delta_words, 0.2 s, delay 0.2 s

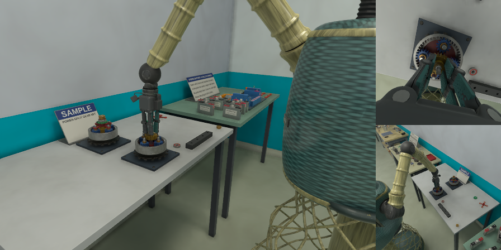R -145 350 945, -1 100 1, 51 0 86, 22. Base. Camera 483, 1 33 94, 100 -3 0

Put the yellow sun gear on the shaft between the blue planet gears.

R right 1 down 9 close 22 B500500500
